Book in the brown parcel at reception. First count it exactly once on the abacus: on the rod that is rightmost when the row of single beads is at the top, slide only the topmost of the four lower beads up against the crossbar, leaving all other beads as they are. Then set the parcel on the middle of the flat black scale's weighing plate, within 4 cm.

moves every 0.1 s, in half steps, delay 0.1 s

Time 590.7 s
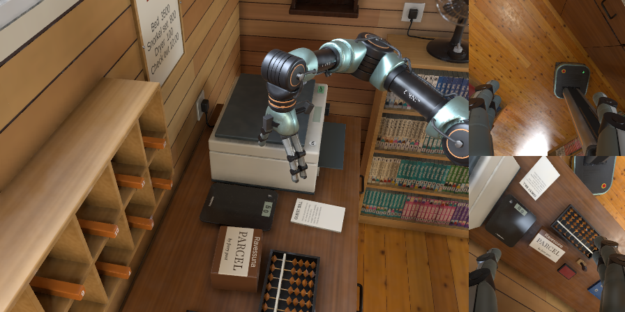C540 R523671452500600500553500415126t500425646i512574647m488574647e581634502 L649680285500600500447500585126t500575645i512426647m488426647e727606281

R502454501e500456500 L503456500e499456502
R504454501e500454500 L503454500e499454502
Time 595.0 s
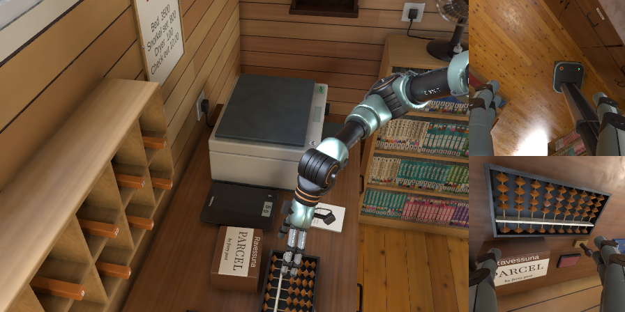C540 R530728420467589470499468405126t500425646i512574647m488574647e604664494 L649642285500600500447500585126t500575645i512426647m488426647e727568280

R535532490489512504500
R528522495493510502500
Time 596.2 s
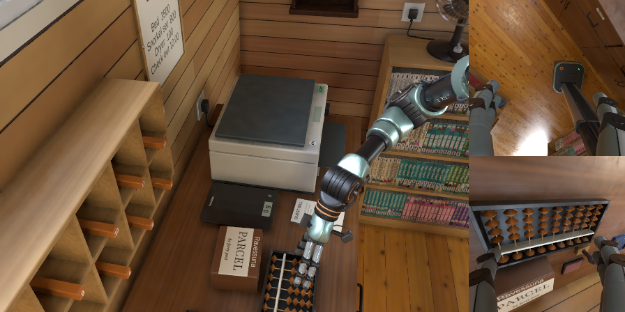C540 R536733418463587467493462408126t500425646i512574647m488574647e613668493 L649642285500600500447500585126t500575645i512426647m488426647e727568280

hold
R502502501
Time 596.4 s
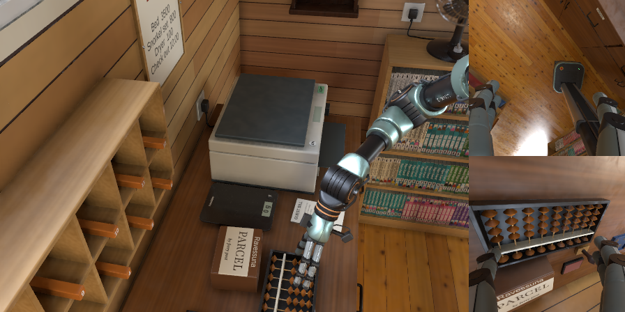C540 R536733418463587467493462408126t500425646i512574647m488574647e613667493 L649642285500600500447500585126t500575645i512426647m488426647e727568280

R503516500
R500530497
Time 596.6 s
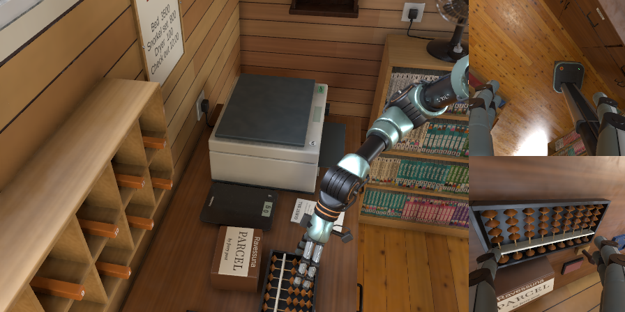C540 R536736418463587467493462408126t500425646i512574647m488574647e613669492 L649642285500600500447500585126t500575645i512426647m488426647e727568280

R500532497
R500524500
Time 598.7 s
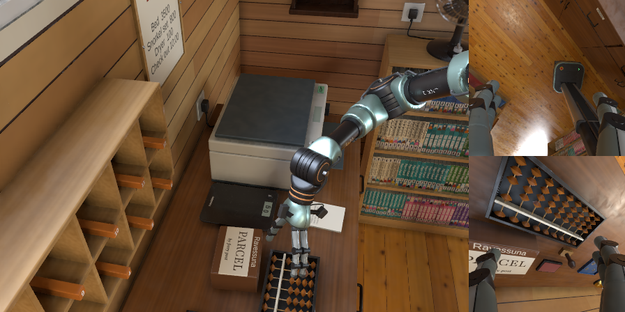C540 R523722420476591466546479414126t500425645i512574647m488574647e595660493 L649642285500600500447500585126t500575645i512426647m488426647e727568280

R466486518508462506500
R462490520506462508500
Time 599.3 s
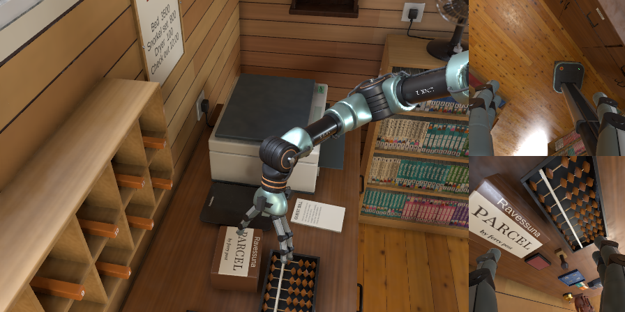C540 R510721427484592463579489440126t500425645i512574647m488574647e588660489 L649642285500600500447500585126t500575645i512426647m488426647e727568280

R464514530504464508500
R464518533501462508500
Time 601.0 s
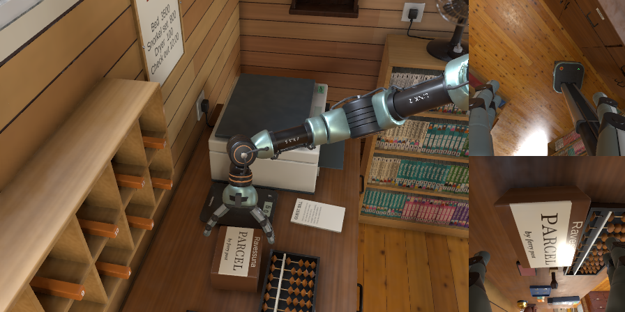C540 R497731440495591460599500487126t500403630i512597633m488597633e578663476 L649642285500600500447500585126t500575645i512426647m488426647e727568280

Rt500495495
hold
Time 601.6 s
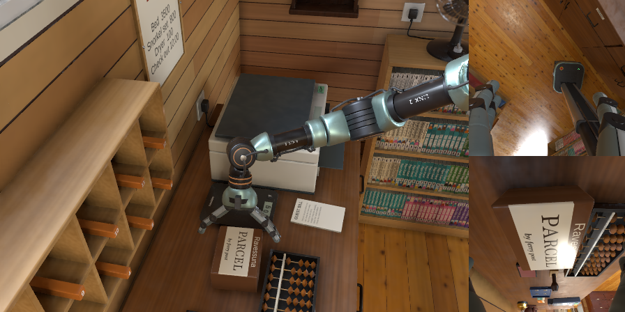C540 R497736439495591459599500487126t500404631i512595633m488595633e577665472 L649642286500600500447500585126t500575645i512426647m488426647e727568280

R496540481502498501500t500511509i500489507m500489507
R499524489t500511508i500489508m500489508
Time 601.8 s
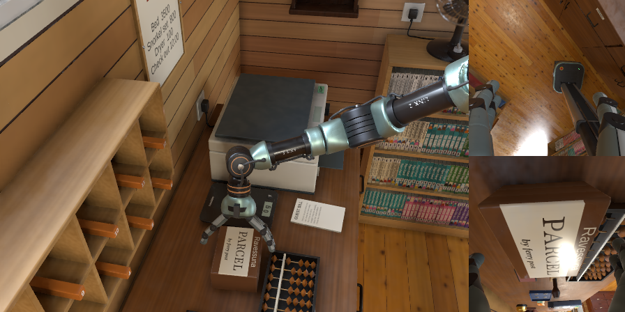C540 R496741437495591459599500488126t500411636i512589637m488589637e575666467 L649642285500600500447500585126t500575645i512426647m488426647e727568280

R503506497t500502501i500496502m500496502
Rt500512505i500489505m500489505
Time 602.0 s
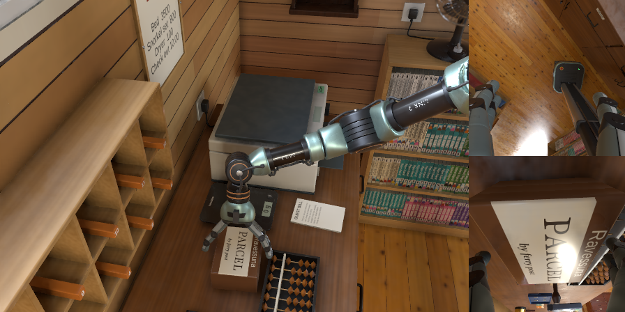C540 R496742436495591460599500488126t500416640i512583641m488583641e575667466 L649642285500600500447500585126t500575645i512426647m488426647e727568280

R503498503t500506504i500494504m500494504
Rt500508505i500491505m500491505
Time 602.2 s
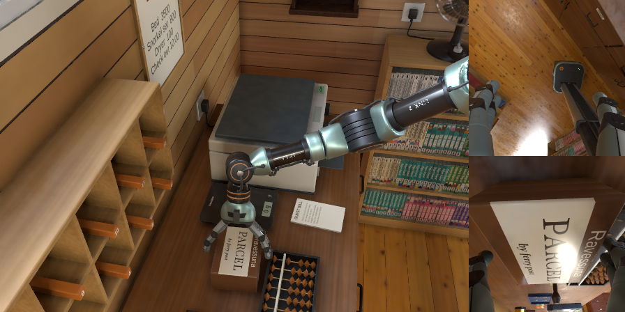C540 R496742436495591460599500488126t500422643i512578644m488578644e575667466 L649642286500600500447500585126t500575645i512426647m488426647e727569280

Rt500506503i500492503m500492503
Rt500509502i500489502m500489502
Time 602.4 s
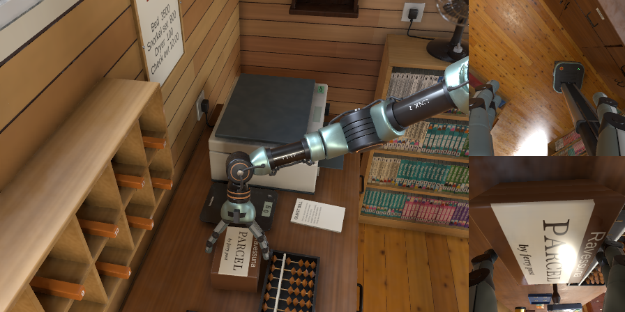C540 R496742436495591460599500488126t500425645i512573646m488573646e575667466 L649642285500600500447500585126t500575645i512426647m488426647e727568280

Ri500488501m500488501
Rt500506500i500497500m500487500
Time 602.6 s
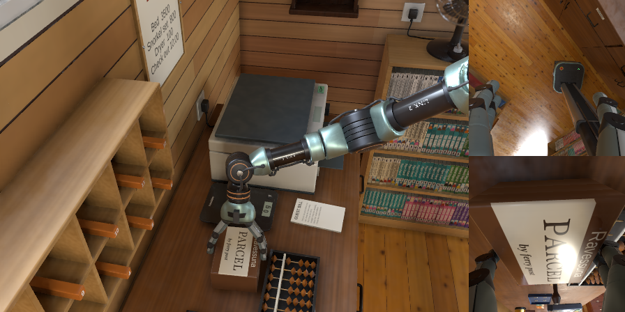C540 R496742436495591460599500488121t500430646i512568646m488568646e575667466 L649642285500600500447500585126t500575645i512426647m488426647e727568280

Rt500507499i500502500m500500501
Rt500508501i500495501m500497501
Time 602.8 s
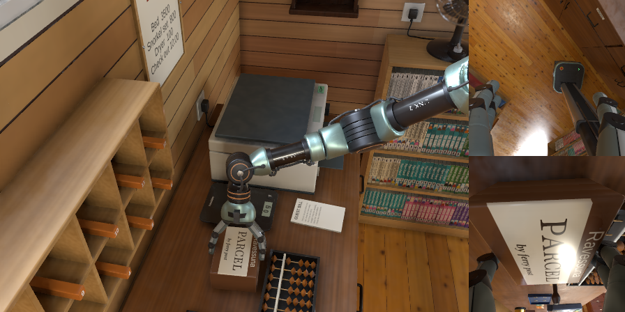C540 R496742436495591460599500488118t500432645i512569646m488567646e575667466 L649642285500600500447500585126t500575645i512426647m488426647e727568280

Rt500515505i500484503m500486503
Rt500525505i500473503m500473503
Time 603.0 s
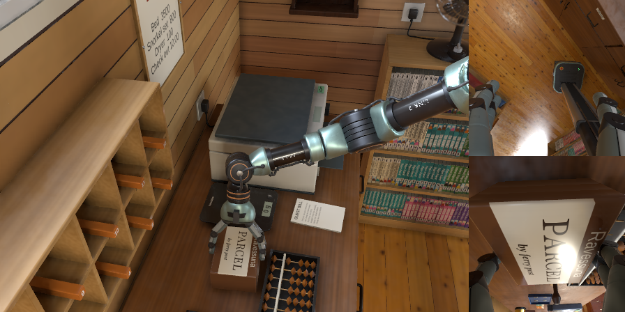C540 R496742436495591460599500488116t500433646i512566646m488565647e575667466 L649642285500600500447500585126t500575645i512426647m488426647e727568280

Rt500531505i500472503m500470503
Rt500533503m500470502
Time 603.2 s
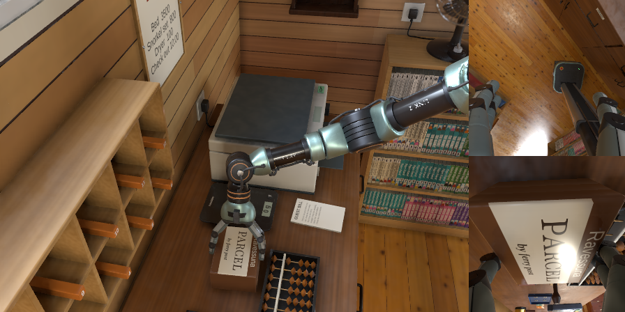C540 R496742436495591460599501488115t500433646i512565647m488564647e575667467 L649642285500600500447500585126t500575645i512426647m488426647e727568280

Ri500473502m500471502
hold
hold
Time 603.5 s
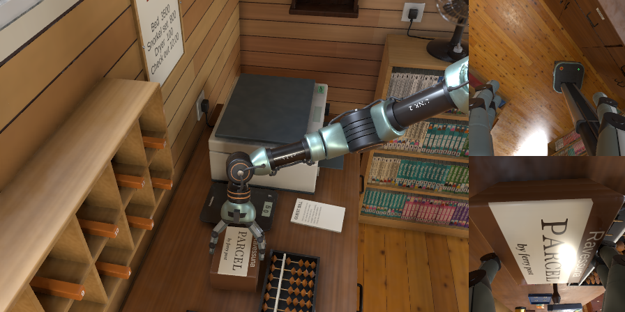C540 R496742436495591460599501488114t500433646i512565647m488564647e575667467 L649642285500600500447500585126t500575645i512426647m488426647e727568280

R504480498
R507462498
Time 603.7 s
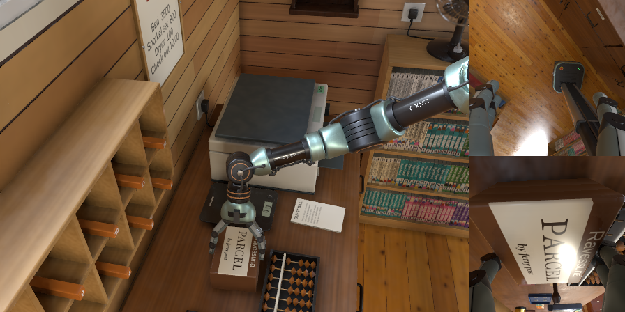C540 R496741436495592460599500488114t500433646i512565647m488564647e576667467 L649642285500600500447500585126t500575645i512426647m488426647e727568280

R506452500498506499500
R507452504500514497500
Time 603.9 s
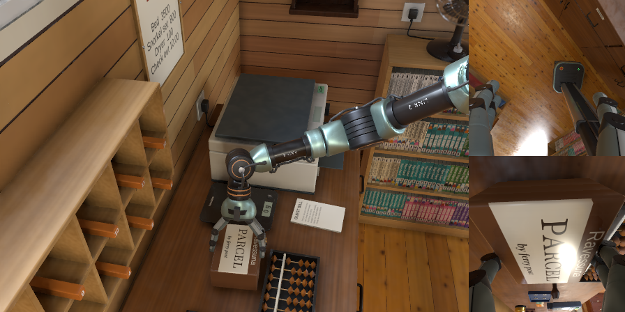C540 R496736436494591460599499484114t500433646i512565647m488564647e577666471 L648642286500600500447500585126t500575645i512426647m488426647e727568280

R506454505501522498500
R505458510503532497500
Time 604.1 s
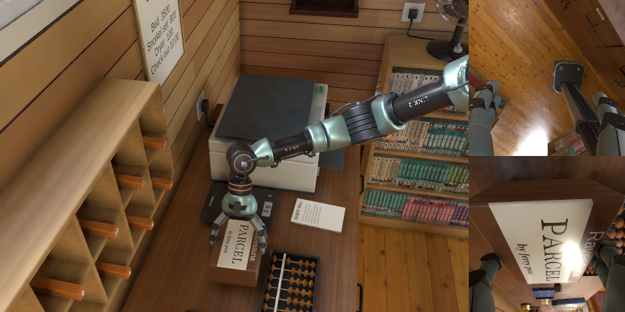C540 R497731437491592462597499475114t500433646i512565647m488564647e579665474 L649642286500600500447500585126t500575645i512426647m488426647e727569280

R503466515501536496500
R499474520500536497500
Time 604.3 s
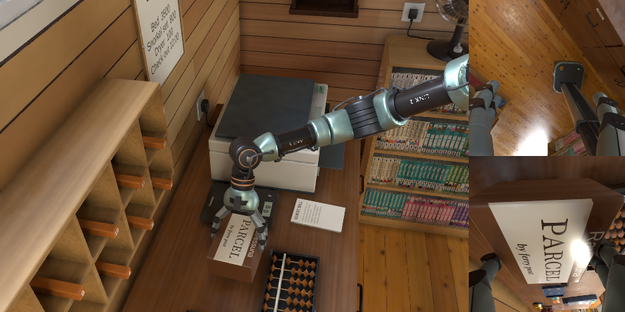C540 R497729438489592463594498465114t500433646i512565647m488564647e580663478 L649642286500600500447500585126t500575645i512426647m488426647e727569280

R498478524501538498500
R498482527503536500500
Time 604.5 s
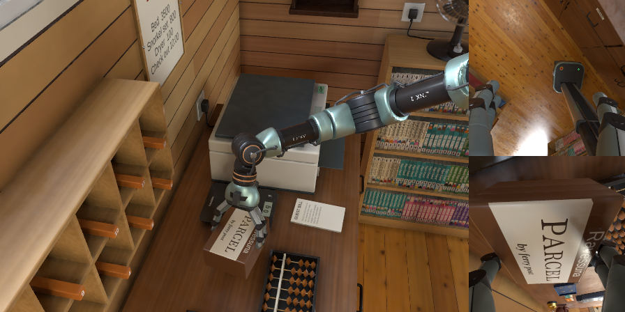C540 R496727441484593466587497451114t500433646i512565647m488564647e582661482 L648642286500600500447500585126t500575645i512426647m488426647e727568280

R497484531503536500500
R497488534503538500500
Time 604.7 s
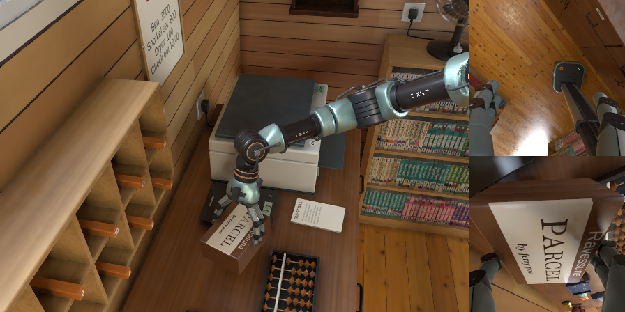C540 R495726444480593469580497440114t500433646i512565647m488564647e583660485 L648642286500600500447500585126t500575645i512426647m488426647e727568280

R496490536503536500500
R496492539502536501500
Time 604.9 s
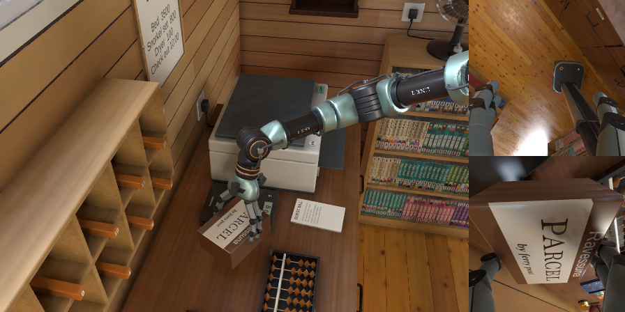C540 R494726448476593473571498429114t500433646i512565647m488564647e584658487 L649642286500600500447500585126t500575645i512426647m488426647e727568280

R496492541502538501500
R498494543502538501500
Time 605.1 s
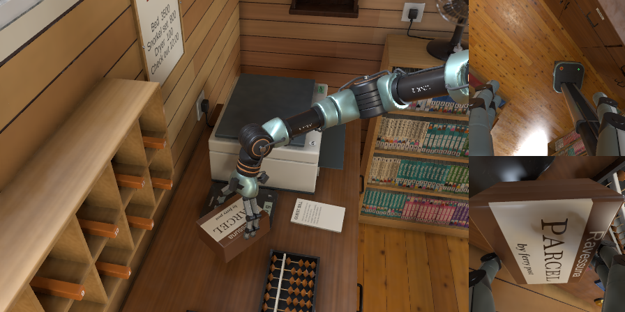C540 R493726454471593479557499418114t500433646i512565647m488564647e585656490 L648642286500600500447500585126t500575645i512426647m488426647e727568280

R499496544502538501500
R499498544502536501500
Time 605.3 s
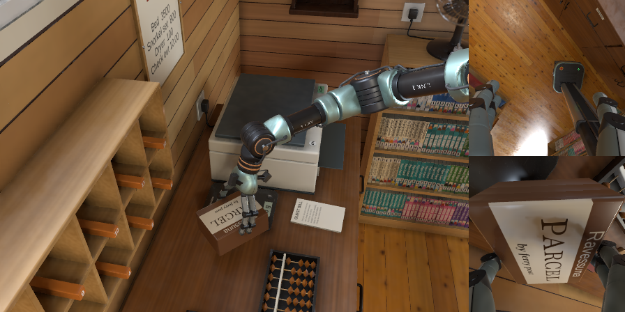C540 R493726459468593483545499410114t500433646i512565647m488564647e585654492 L648642286500600500447500585126t500575645i512426647m488426647e727568280

R502498544502536501500
R503498547503538503500
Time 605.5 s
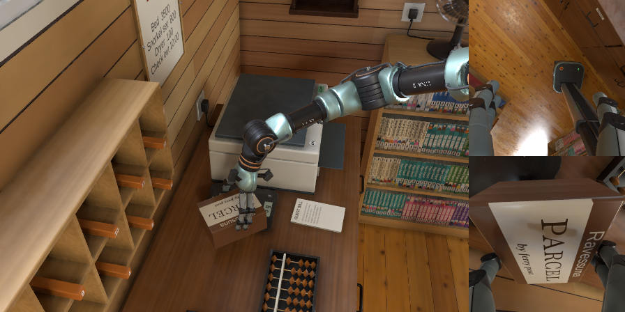C540 R493727462466593487535499406114t500433646i512565647m488564647e586652494 L648642286500600500447500585126t500575645i512426647m488426647e727568280

R503500547503538503500
R504502545500536503500
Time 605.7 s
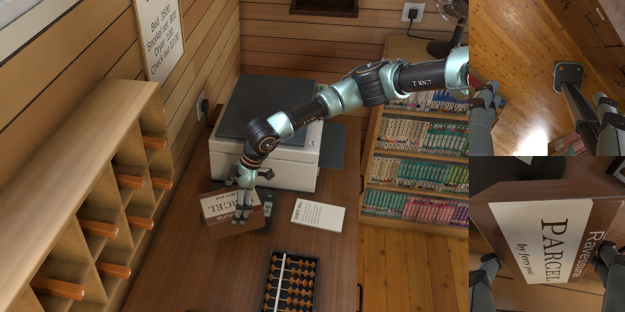C540 R492728468464593493521501402114t500433646i512565647m488564647e587651495 L648642286500600500447500585126t500575645i512426647m488426647e727568280

R507504548500538503500
R508506549502538504500
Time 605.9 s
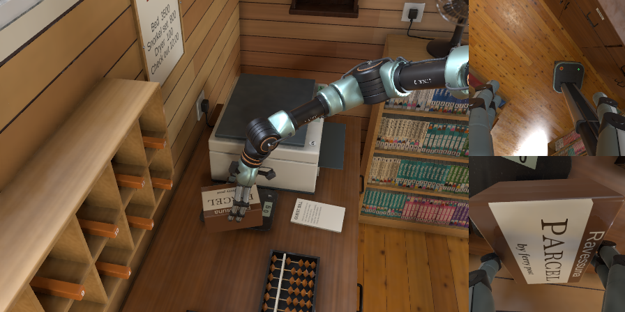C540 R493729474462593499504501400114t500433646i512565647m488564647e587650497 L648642286500600500447500585126t500575645i512426647m488426647e727568280

R508508549502536504500
R510508547499534504500
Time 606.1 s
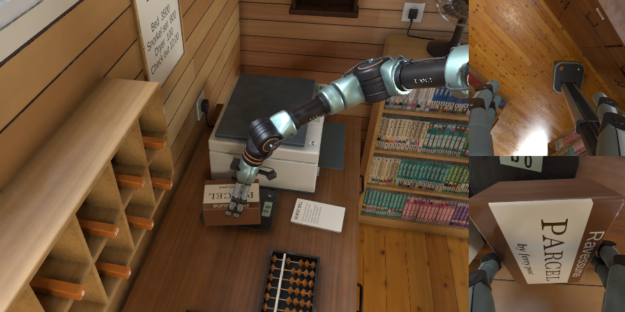C540 R493730479461592504493501400114t500433646i512565647m488564647e588649497 L648642286500600500447500585126t500575645i512426647m488426647e727568280

R510506537500528503500
R511504527500520503500
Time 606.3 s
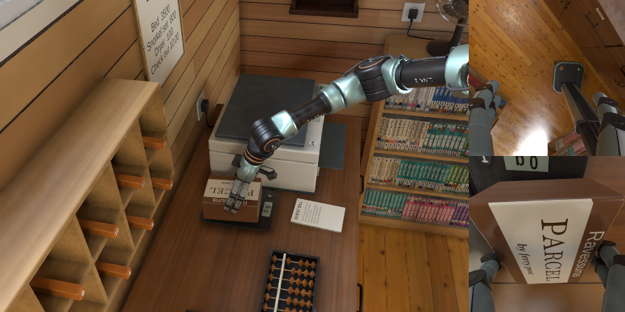C540 R494732483461592508482501402114t500433646i512565647m488564647e589649498 L648642286500600500447500585126t500575645i512426647m488426647e727568280

R508498512500510503500
R505494504
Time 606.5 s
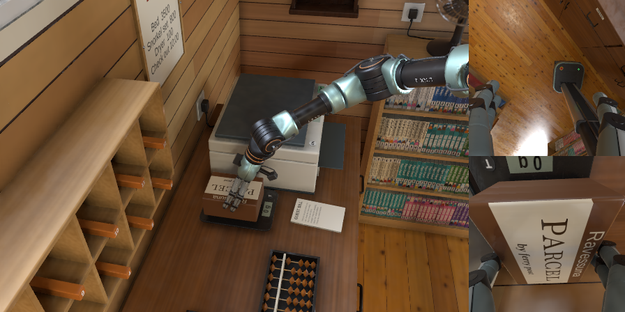C540 R495733485461591509477500403114t500433646i512565647m488564647e589648498 L648642286500600500447500585126t500575645i512426647m488426647e727568280

hold
R504494498500500500500
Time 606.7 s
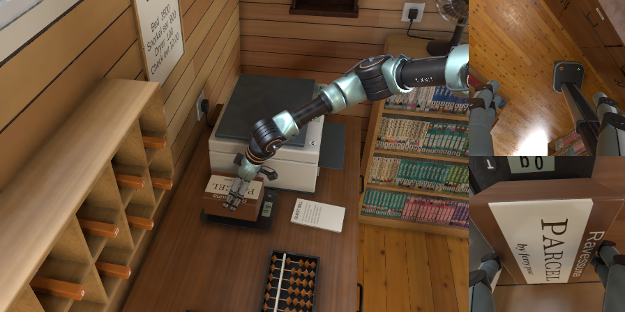C540 R494733485461591509477500403114t500433646i512565647m488564647e589649498 L648642286500600500447500585126t500575645i512426647m488426647e727568280

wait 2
R504492498
hold
R504492498
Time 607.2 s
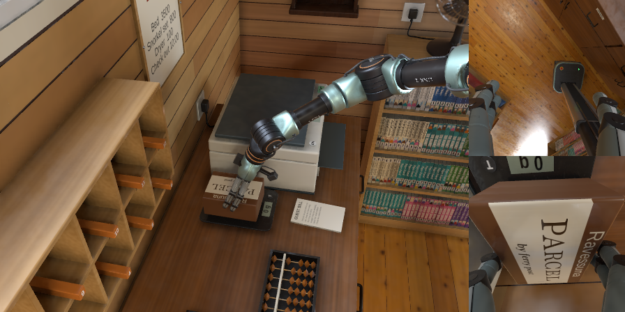C540 R495733485461592509477500403114t500433646i512565647m488564647e589649498 L648642286500600500447500585126t500575645i512426647m488426647e727568280

hold
R504492498
hold
R504498498
R504508498
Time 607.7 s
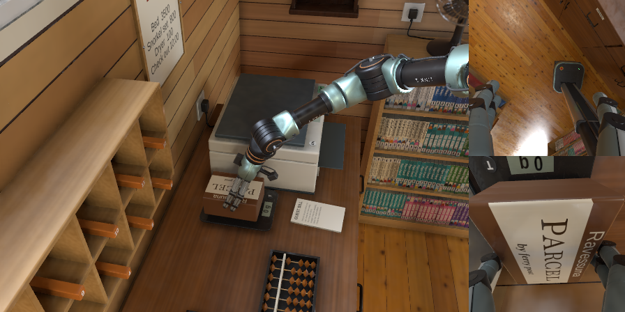C540 R495733485461591509478500403114t500433646i512565647m488564647e589649498 L648642286500600500447500585126t500575645i512426647m488426647e727568280

R503514500
R503516500
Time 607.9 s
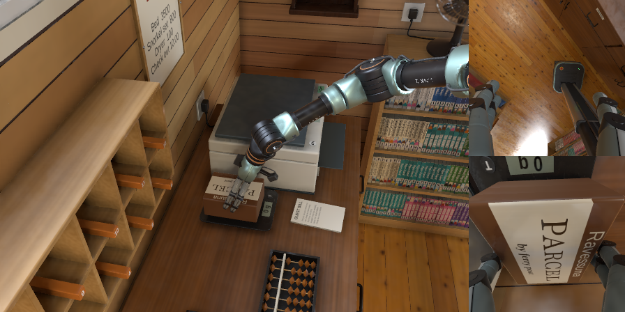C540 R495735485461592509477500403114t500433646i512565647m488564647e590651497 L649642286500600500447500585126t500575645i512426647m488426647e727568280

R503510497
R504502498
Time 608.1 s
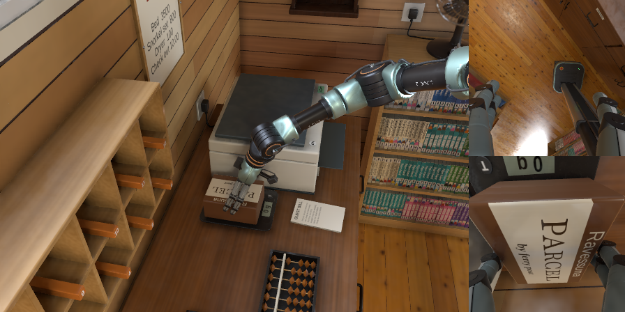C540 R494737485461592509478500403114t500433646i512565647m488564647e590653495 L648642286500600500447500585126t500575645i512426647m488426647e727568280

hold
hold
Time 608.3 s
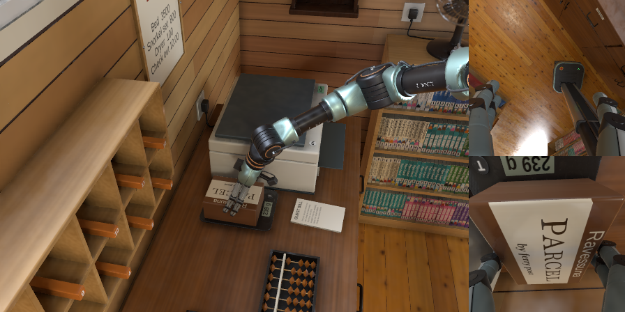C540 R494737485461591509478500403114t500433646i512565647m488564647e590654495 L649642286500600500447500585126t500575645i512426647m488426647e727568280

hold
R503498500t500516503i500486502m500485502
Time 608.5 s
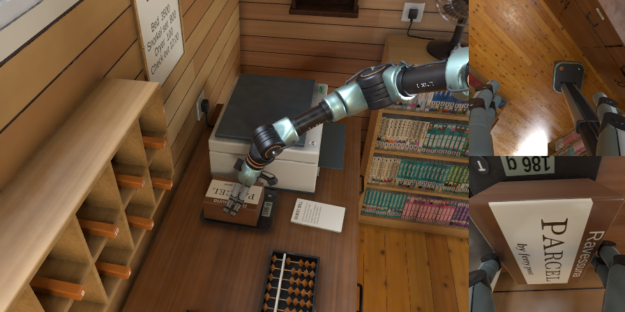C540 R494737485461591509478500403114t500433646i512565647m488564647e590654495 L649642286500600500447500585126t500575645i512426647m488426647e727568280

Rt500501500i500500501m500500501
Rt500499500i500501500m500502500
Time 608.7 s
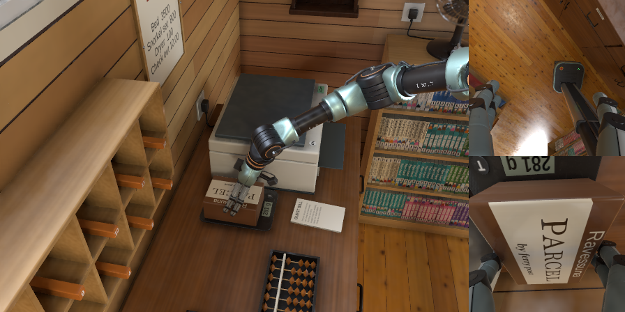C540 R494737485460591509478500403115t500433646i512565646m488565647e590654495 L649642286500600500447500585126t500575645i512426647m488426647e727568280

Rt500498500i500503500m500503500
Rt500497501i500503500m500503500
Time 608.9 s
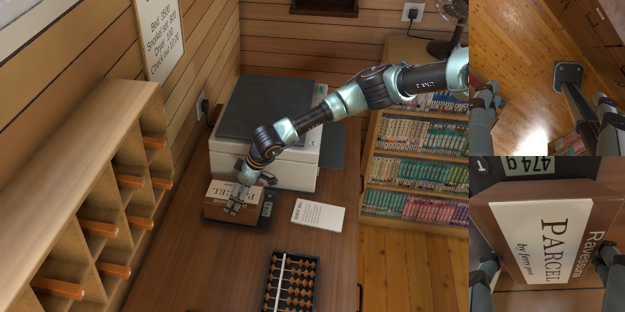C540 R494737485460591509478500403120t500430646i512567646m488567647e590654495 L649642286500600500447500585126t500575645i512426647m488426647e727568280

Rt500495500i500506500m500505500
Rt500495500
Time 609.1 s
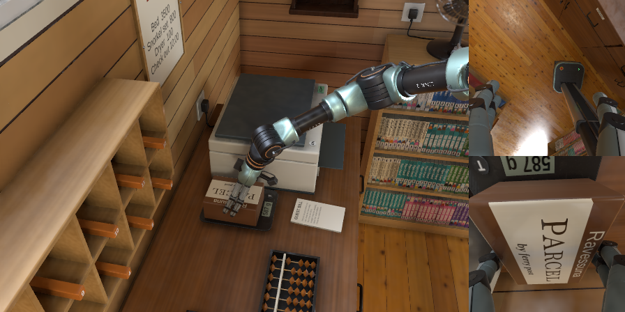C540 R495737485461591509478500403124t500428646i512569646m488569647e590654495 L649642286500600500447500585126t500575645i512426647m488426647e727568280

Rm500503500
Rt500499500
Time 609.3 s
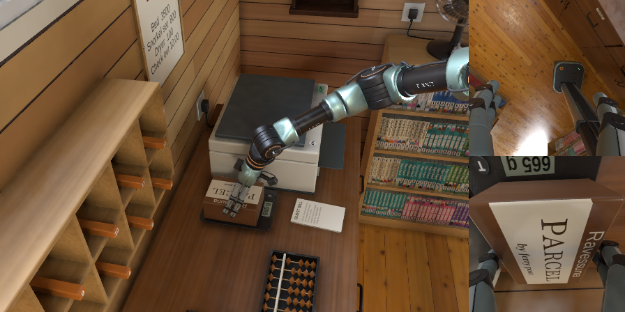C540 R495737485461591509478500403126t500424646i512573646m488572647e590654495 L649642285500600500447500585126t500575645i512426647m488426647e727568280

Rt500501500
R506486500t500494496i500506497m500507497
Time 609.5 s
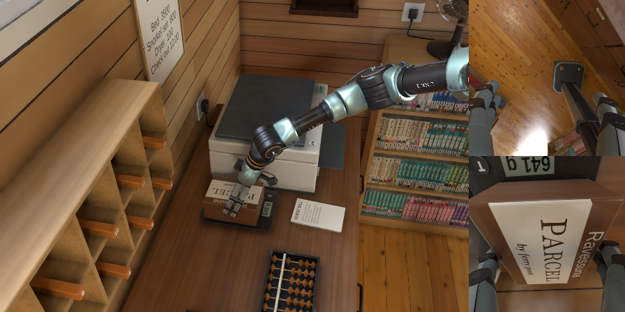C540 R495737485461591509478500403126t500424646i512573646m488573647e590654495 L649642285500600500447500585126t500575645i512426647m488426647e727568280

R514466499t500495497
R519450496501500498500t500495497
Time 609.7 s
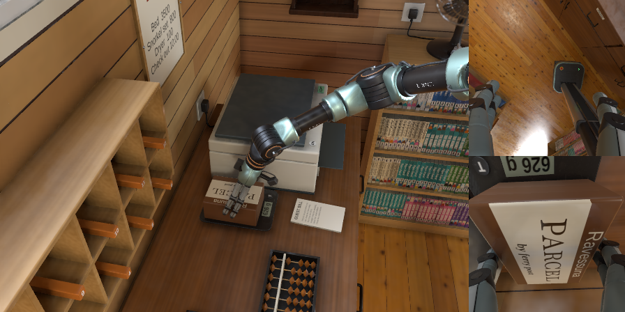C540 R495735485461591509477500403126t500422644i512576645m488576646e590650498 L649642285500600500447500585126t500575645i512426647m488426647e727568280

R522444492504500495500i500503499
R513438482502502494500
